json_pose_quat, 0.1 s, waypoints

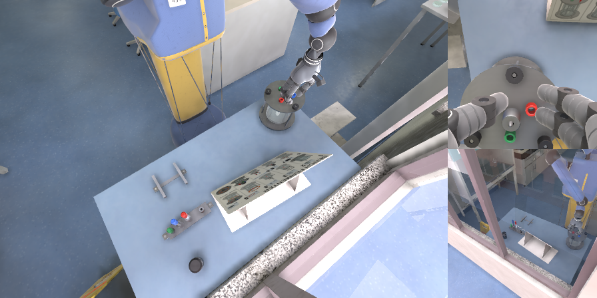R 651 194 239, -1 0 -100, -11 -99 1, 34, tips 0 -29 176, 15 28 178, -15 27 178. Base. Camera 962 -373 922, -35 24 -90, 55 83 0
{"arm": {"position": [0.651, 0.194, 0.239], "rotation": [0.003, 0.998, -0.056, -0.005], "gripper": 0.034, "thumb": [0.000, -0.029, 0.176], "index": [0.015, 0.028, 0.178], "middle": [-0.015, 0.027, 0.178]}, "base": [0.000, 0.000, 0.000]}

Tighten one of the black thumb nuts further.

{"arm": {"position": [0.666, 0.199, 0.227], "rotation": [0.001, 0.973, 0.230, -0.003], "middle": [-0.015, 0.028, 0.178]}}
